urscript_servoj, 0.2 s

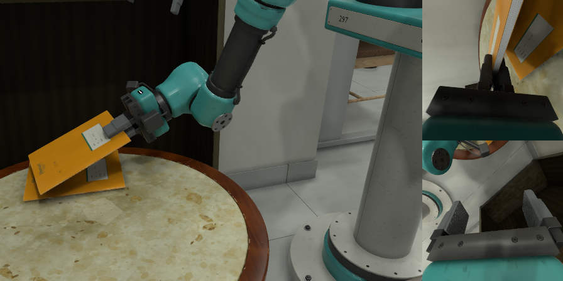R joints 7 40 121 -101 8 -147, 636 -239 834, 33 14 -93, 80 -57 20, 94. L joints -9 91 78 -157 61 -116, 781 -62 614, 92 8 -38, -38 -3 -93, 6. Camera 915 675 973, -38 -81 -45, -91 41 3
servoj([0.1206, 0.6931, 2.1151, -1.7713, 0.1456, -2.5625]) # right
rq_move(0) # right
servoj([-0.1571, 1.5933, 1.3562, -2.7328, 1.0576, -2.0274]) # left
rq_move(238) # left

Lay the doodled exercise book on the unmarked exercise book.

servoj([0.1208, 0.6932, 2.1149, -1.7703, 0.1449, -2.5636]) # right
servoj([-0.1443, 1.6342, 1.2745, -2.7717, 1.0045, -2.0405]) # left
rq_move(254) # left
